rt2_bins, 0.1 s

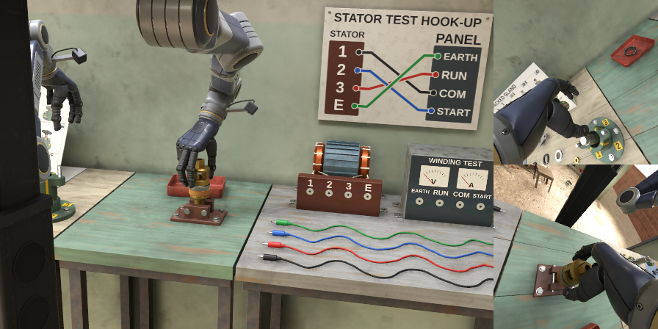R 495 -26 103, 0 0 -100, -98 21 0, 62, tips 15 9 125, 24 85 126, 6 85 126, -10 40 66, -21 39 59. L 397 286 223, 0 0 -100, -97 -23 0, 68, tips 15 -5 124, 24 -88 126, 6 -88 125, -10 -40 66, -22 -39 60. Base. Camera -718 -680 548, 88 39 -28, 41 -91 3

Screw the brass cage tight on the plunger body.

0 128 128 128 128 128 128 95 128 130 128 128 126 128 128 126 128 128 128 128 128 128 128 128 128 128 128 128 128 75 128 128 128 128 128 128 128 128 128 128 128 128 128 128 128 128 128 128
